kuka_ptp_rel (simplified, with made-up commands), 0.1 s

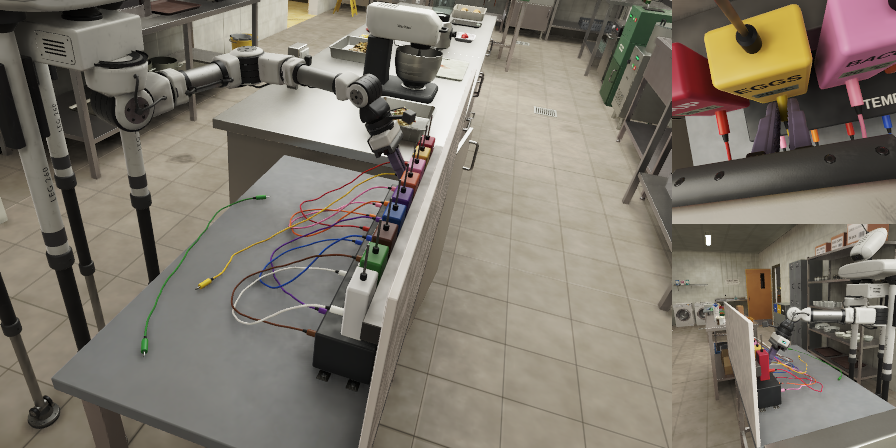R joints -71 95 87 91 97 62 -21, 862 236 165, 55 0 -84, -3 -100 -1, 10. Torso joints 667. Base. Camera 1002 -885 717, -22 81 -55, 95 31 9

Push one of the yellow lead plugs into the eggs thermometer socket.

PTP_REL {A1 -0.17, A2 -0.01, A3 -0.01, A4 0.23, A5 0.07, A6 -0.10, A7 -0.05}
GRIP(23.5)
